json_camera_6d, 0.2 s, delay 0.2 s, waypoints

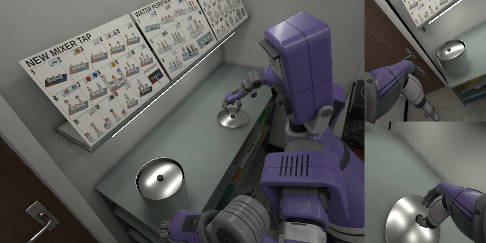R 279 -58 1221, 12 75 65, -96 -7 25, 34, tips 15 22 124, 24 71 125, 7 72 125, -10 40 66. L 25 276 514, 12 75 66, 91 19 -38, 96, tips 15 12 123, 21 -106 124, 4 -106 125, -13 -107 122. Base. Camera 847, -11 -75 -65
{"right": {"position": [0.279, -0.058, 1.221], "rotation": [-0.235, 0.658, -0.716, -0.965, -0.070, 0.253], "gripper": 0.034, "thumb": [0.015, 0.022, 0.124], "index": [0.024, 0.071, 0.125], "middle": [0.007, 0.072, 0.125], "ring": [-0.010, 0.040, 0.066]}, "left": {"position": [0.025, 0.276, 0.514], "rotation": [0.409, -0.637, 0.654, 0.905, 0.193, -0.379], "gripper": 0.096, "thumb": [0.015, 0.012, 0.123], "index": [0.021, -0.106, 0.124], "middle": [0.004, -0.106, 0.125], "ring": [-0.013, -0.107, 0.122]}, "base": [0.000, 0.000, 0.000]}

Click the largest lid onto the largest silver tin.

{"right": {"position": [0.287, -0.056, 1.232], "rotation": [-0.246, 0.658, -0.712, -0.962, -0.076, 0.262], "gripper": 0.033, "thumb": [0.015, 0.022, 0.124], "index": [0.024, 0.071, 0.125], "middle": [0.006, 0.071, 0.125], "ring": [-0.010, 0.040, 0.066]}, "left": {"position": [0.024, 0.276, 0.515], "rotation": [0.410, -0.635, 0.655, 0.905, 0.192, -0.380], "gripper": 0.096, "thumb": [0.015, 0.012, 0.123], "index": [0.021, -0.106, 0.124], "middle": [0.004, -0.106, 0.125], "ring": [-0.013, -0.107, 0.122]}, "base": [0.000, 0.000, 0.000]}
